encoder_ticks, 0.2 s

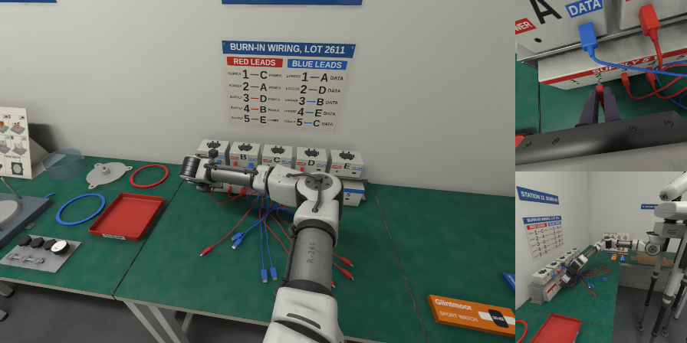R joints 17 89 -101 89 52 -71 83, 871 253 80, 60 -1 -80, -2 -100 -1, 11. Torso joints 654. Base. Head 7 39. Camera 255 11 657, 77 10 -63, 13 -99 0
2240,3066,904,3059,2644,1236,2995,11,654,0,0,2048,2130,2488

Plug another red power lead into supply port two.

2231,3045,875,3039,2622,1264,3009,0,654,0,0,2048,2130,2488
